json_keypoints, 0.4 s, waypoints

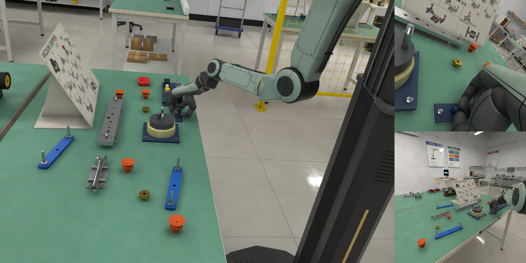R 484 -315 803, 5 -2 -100, 92 -38 5, 0, tips 22 41 128, 25 68 130, 8 52 86, -13 49 76. Base. Camera 316 927 1432, 6 -87 -48, -98 -13 11
{"arm": {"points": [478.5, -313.5, 922.6, 474.7, -311.6, 802.2, 493.3, -319.2, 803.2], "thumb": [22.2, 40.7, 128.2], "index": [24.5, 67.8, 130.5], "middle": [8.4, 52.1, 85.9], "ring": [-13.3, 48.6, 75.9]}, "base": [0.0, 0.0, 0.000]}

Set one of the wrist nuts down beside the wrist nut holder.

{"arm": {"points": [478.0, -313.4, 937.3, 474.7, -311.7, 817.0, 493.2, -319.4, 818.0], "thumb": [22.9, 44.6, 126.4], "index": [25.5, 62.8, 128.5], "middle": [8.3, 52.1, 79.4], "ring": [-13.3, 49.6, 71.1]}}
